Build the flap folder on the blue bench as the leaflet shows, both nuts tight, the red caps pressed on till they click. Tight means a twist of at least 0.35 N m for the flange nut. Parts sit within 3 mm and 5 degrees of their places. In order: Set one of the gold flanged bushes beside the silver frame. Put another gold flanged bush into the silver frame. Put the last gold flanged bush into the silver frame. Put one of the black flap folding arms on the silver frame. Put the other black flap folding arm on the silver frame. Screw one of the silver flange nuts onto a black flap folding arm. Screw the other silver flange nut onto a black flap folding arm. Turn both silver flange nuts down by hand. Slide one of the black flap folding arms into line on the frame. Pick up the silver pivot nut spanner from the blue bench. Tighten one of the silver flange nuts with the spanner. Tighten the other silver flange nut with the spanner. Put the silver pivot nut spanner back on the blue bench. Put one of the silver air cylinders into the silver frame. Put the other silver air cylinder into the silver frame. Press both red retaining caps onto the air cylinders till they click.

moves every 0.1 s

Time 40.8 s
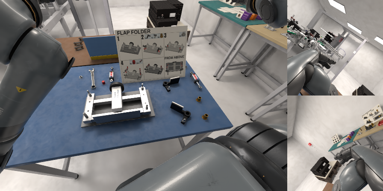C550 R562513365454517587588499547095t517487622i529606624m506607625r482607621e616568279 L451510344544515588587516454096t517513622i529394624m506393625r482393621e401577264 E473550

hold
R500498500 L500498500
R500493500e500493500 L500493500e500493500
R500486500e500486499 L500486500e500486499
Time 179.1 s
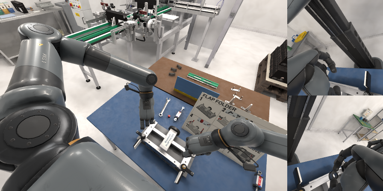C549 R551632282500600500400500501008t518528608i525561609m506545563r486543557e622540229 L501630321504600499493501600017t517477608i526431609m506456575r487460566e428537333 E531549

R505552493500500500500
R505552493
R505550494500500500500
R503546495
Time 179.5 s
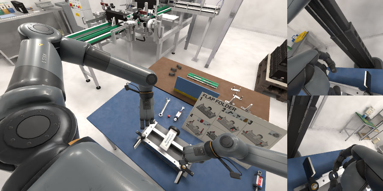C549 R553655280500600499400500501008t518528608i525561609m506545563r486543557e621554232 L501630321504600499493501600017t517477608i526431609m506456575r487460566e428537333 E531549

R502542496
R501533498
R501522499
R500510500
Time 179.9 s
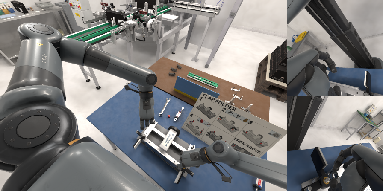C549 R553671278499600499400499501008t518528608i525561609m506545563r486543557e619565233 L501630321504600499493501600017t517477608i526431609m506456575r487460566e427537333 E531549

R500503500500500500500
hold
Rt500506497
R500500500
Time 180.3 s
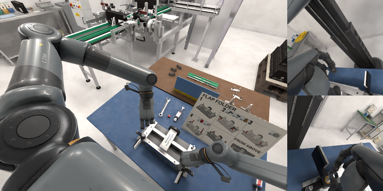C549 R553673278499600499400499501008t518528608i525561609m506545563r486543557e619566233 L501630321504600499493501600017t517477608i526431609m506456575r487460566e428537333 E531549

R500502500500500498500
R499505501500500496500
R499508501
R499509500500500499500 L500500500
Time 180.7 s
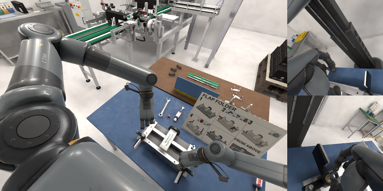C549 R553675279503600499400503501007t517528608i525561609m506545563r486543557e618566236 L501630321504600499493501600017t517477608i526431609m506456575r487460566e428537333 E531549

R499508499500501500500
R500506500500503500500
R501503500500506500500
R500501500500510500500
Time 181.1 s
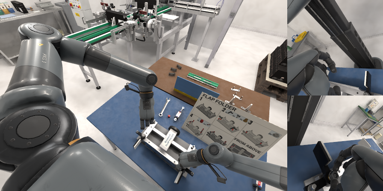C549 R553678279503600499400503504007t517528608i525560609m506545563r486543557e617568235 L501630321504600499493501600017t517477608i526431609m506456575r487460566e428537333 E531549

R500500500500514500500
R501500500500516500500
R501500501501517500500
R501500501501517500500
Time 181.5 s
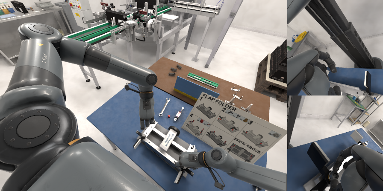C549 R553678279503600499404503528007t517528608i525560609m506545563r486543557e619567231 L501630321504600499493501600017t517477608i526431609m506456575r487460566e428537333 E531549

R501500501500516500500
R501500501500514500500
R500500501500511500500
R500500501500507500500
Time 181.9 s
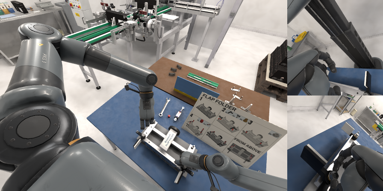C549 R554678279502600498412503548007t517528608i525560609m506545563r486543557e620567230 L501630321504600499493501600017t517477608i526431609m506456575r487460566e428537333 E531549

R500500501500503500500
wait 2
Rt501503499i500497499
Rt500501500i500499500
Rt500499500i500501500
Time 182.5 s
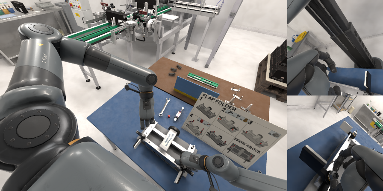C549 R554678279502600498414503550007t517528608i525560609m506545563r486543557e620566230 L501630321504600499493501600017t517477608i526431609m506456575r487460566e428537333 E531549

Rt500498500i500502500
Rt500497500i500503500
Rt500497500i500504500
Rt500496500i500507500m500499505r500498504
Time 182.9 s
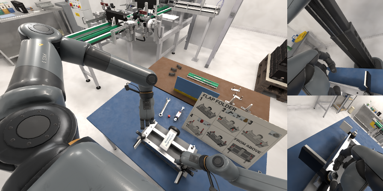C549 R554678279502600498414503550013t517525608i526564609m506545563r486543557e620566230 L501630321504600499493501600017t517477608i526431609m506456575r487460566e428537333 E531549

Rt500498500m500498507r500499505
Rm500499509r500499505
Rr500499505
R500496500m500501504r500499505
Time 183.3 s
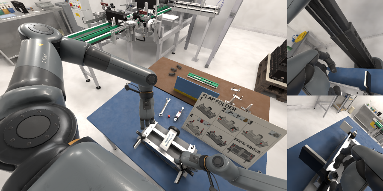C549 R554678279502600498414503550016t517523608i526569609m506543572r487541563e620566230 L501630321504600499493501600017t517477608i526431609m506456575r487460566e428537333 E531549

R500488500
R500480500m500500502
R499473499m500500501
R499473500
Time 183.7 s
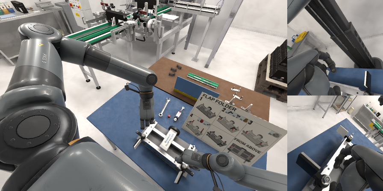C549 R554670279502600498414503550016t517523608i526569609m506544575r487541566e621559231 L501630321504600499493501600017t517477608i526431609m506456575r487460566e428537333 E531549

R500478500
R500487500
R500494500
hold
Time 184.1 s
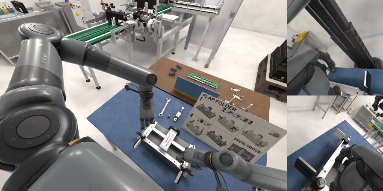C549 R554663279502600498414503550016t517523608i526569609m506544575r487541566e622552231 L501630321504600499493501600017t517477608i526431609m506456575r487460566e428537333 E531549

hold
hold
E491503
E467513
E436526
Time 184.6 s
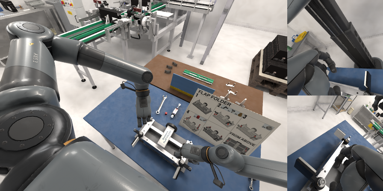C550 R552663282502600498412503547016t517523608i526569609m506544575r487541566e622552236 L498630321504600499489501599017t517477608i526431609m506456575r487460566e424537330 E529550

E412536
E408537
E426530
hold
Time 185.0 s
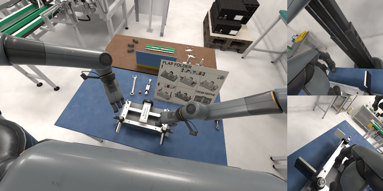C559 R528660300503600499400503509016t517523608i526569609m506544575r487541566e610549285 L464627316504600501452501588017t517477608i526431609m506456575r487460566e392534296 E506559

hold
hold
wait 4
Lt500500501i500499502
Lt500505507i501493510
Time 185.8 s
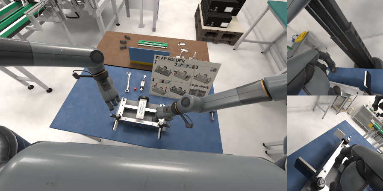C560 R526660301503600499400503505016t517523608i526569609m506544575r487541566e608549289 L460627315504600501449501586017t517477608i526430609m506456575r487460566e389534292 E504560

Lt499517514i501480515
Lt499529513i502474512
Lt500528506i502475504
hold
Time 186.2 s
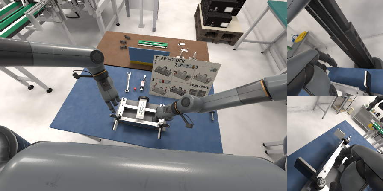C560 R526660301503600499400503505016t517523608i526569609m506544575r487541566e608549289 L460627315504600501449501586059t516504623i528401625m506456575r487460566e389534292 E504560

Lt501509499i501494499
hold
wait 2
Rt500498503i500504505
Rt500489512i501515514
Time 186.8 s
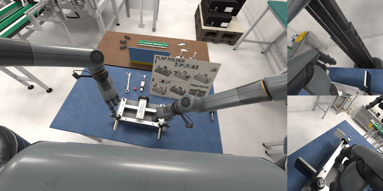C560 R526660301503600499400503505017t517522609i526570611m506544575r487541566e608549289 L460627315504600501449501586071t517513622i529396624m506456575r487460566e389534292 E504560

Rt500475515i502528515
Rt500470509i502529507
Rt501478502
Rt501489498i501507498
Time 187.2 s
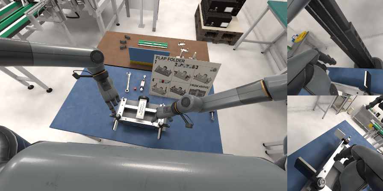C560 R526660301503600499400503505064t517492623i529603624m506544575r487541566e608549289 L460627315504600501449501586071t517513622i529396624m506456575r487460566e389534292 E504560

Rt500495499
Ri500501500
hold
hold
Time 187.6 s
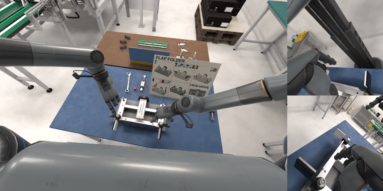C560 R526660301503600499400503505070t517487622i529606623m506544575r487541566e608549289 L460627315504600501449501586071t517513622i529396624m506456575r487460566e389534292 E504560

R500500500500498501500t500512502i499489502 L500504500500495500500t500492502i500506501
R501500500500495501500t500517502i499489501 L499508500500489500500t500487502i499511501
R502501499500491502500t500516501i499489500 L498513499499482499500t500486501i499510500
R501500499500487503500t500511500i499490500 L498516500499477499500i500507499
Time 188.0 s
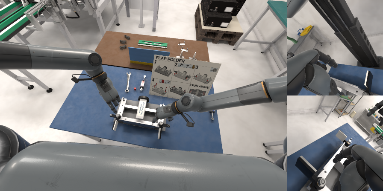C560 R526660301502600499400502500051t517501624i528594625m506544575r487541566e610551287 L460629315504600501439501580057t517505623i528406626m506456575r487460566e387535289 E504560

R502500499500485503500t500511500i499488500 L498519500500473500500i499508499
R501500499499485503500t500513500i499488500 L499520500500472500500i499511500
R501502499499486503500t500512500i499489500 L499520500499471499500t499497498i499511500e493501489
R501503499499487503500t500509500i499488500 L498520500500471499500t499491500i499512500
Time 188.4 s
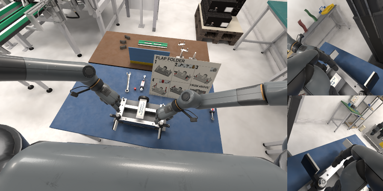C560 R526661301496600498403496476027t517517624i526578625m506544575r487541566e611556285 L460639315504600501410503544042t517496623i527419625m506456575r487460566e384537284 E504560

R501504500500490502500t500507500i499488500 L498520500500472499500t500488500i499512500
R501505500500494501500t500507500i500494500 L498519499500473499500t500489500i499512500
R500504499t500503500i500495500 L498516500500477499500t500491500i499506500
Rt500504500 L499513499500482500500t500492500i500504500
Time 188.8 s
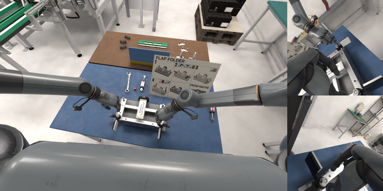C560 R527662301494600498406494466014t517525624i525568625m506544575r487541566e610559286 L459647315505600502400504506022t517483624i525433625m506456575r487460566e382538281 E504560

Rt500509498i499489497m500500499r500500499 L499511500500485500500t500491500
Rt500502500i500499500m500500501r500499500 L500510500500486499500t500495499i499508498
Rt500499500m500500501 L500509500500487499500t502478494i498524491m500500498r500500498
Rr500500501 L501508499500488499500t500497500i500499500m500500501r500500501
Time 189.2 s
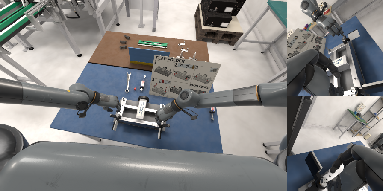C560 R526663301494600497406494466008t517529624i525564625m506544575r487540566e610559286 L459652315504600503401505485004t517471622i524444622m506456574r487460566e381540280 E504560

L499508499500488499500t501490498i500505498m500500499r500500499
L497508499500488500500t499507502i501487504m500500501r500500501
L498509500500487500500e492525477
L499512501500484500500t499507502e493531473
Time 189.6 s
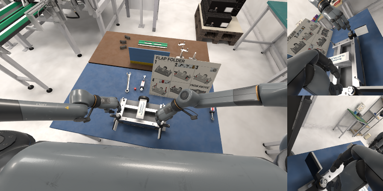C560 R527662301495600498406494466010t517527624i525565625m506544575r487540567e610559286 L459655315504600503406505467006t517469623i525438624m506456575r487460566e377551270 E504560

L499515501500482499500e495536469
L498515500501484499500i500499500e498533472
L498515501501488500500e500528478
L498511501501493500500e501519485
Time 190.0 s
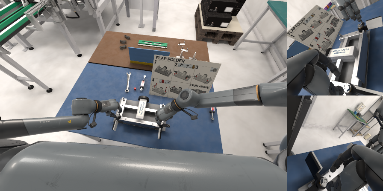C560 R526662301494600498406494466010t517527624i525565625m506544575r487540567e610559286 L458661315504600503415506448011t516473624i525435625m506456575r487460567e376564259 E504560

L499504501500497500500
L500500501500499500500
L501500500
hold
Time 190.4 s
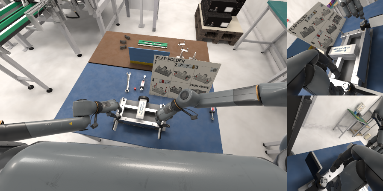C560 R526662301495600498406494466010t517527624i525565625m506544575r487540567e610559286 L458663315504600504417506444011t516473624i525435625m506456575r487460567e376566257 E504560

hold
R500507500500499500500 L499507499
R500516501500498500500 L499516500500498500500
R500517501500495500500 L500517500500495500500
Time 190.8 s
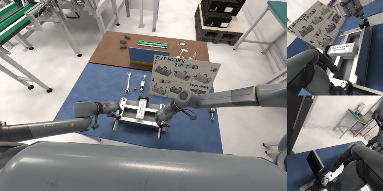C560 R527665301495600497407494465010t517527624i525565625m506544575r487540567e609561286 L458665315504600504417506444011t516473624i525435625m506456575r487460567e377569257 E504560

R500511500500491500500 L500511500500491501500
R500506500500489500500 L499507499500489501500
R500505499500488500500 L500505499501488500500
R500504500500490500500 L500504499501489500500
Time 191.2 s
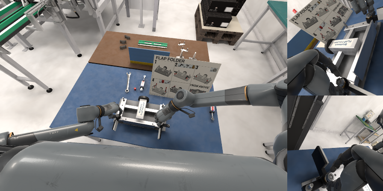C560 R527669301495600496413494451010t517527624i525565625m506544575r487540567e605564289 L458670315503600504427505431011t516473624i525435625m506456575r487460567e378578248 E504560

R500503500500492500500 L500504500500492500500
R500502500500495500500 L500502500500495500500
L500501500
hold
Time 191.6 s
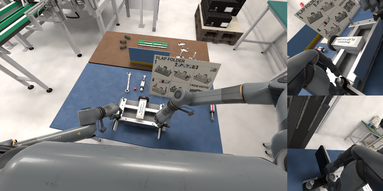C560 R527670301495600496417493444010t517527624i525565625m506544575r487540567e603565290 L457671315503600505434506425011t516473624i525435625m506456575r487460567e380581244 E504560

R500500500 L500500500
Rt500501500i500498500 Lt500498500
Rt500505500i500494500 Lt500494500i499504500
hold
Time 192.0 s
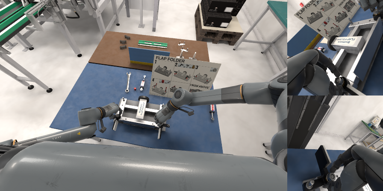C560 R527670301495600496417493444006t517530624i525563626m506544575r487540567e603565290 L457671315503600505434506426006t516469624i525437625m506456575r487460567e380581244 E504560

Rt500505500i500499500 Lt500495500i499505500
Rt500502499i500495498m500500499 Lt501499500i500501500
Rt501512496i499485494m500500497r500500498 Lt501489496i499511496m500500498r500500499
Rt502521492i498476490r500500497 Lt502480493i498519492m500500497r500500497
Rt503525490i498474488m500500497r500500497 Lt503475490i498525489m500500497
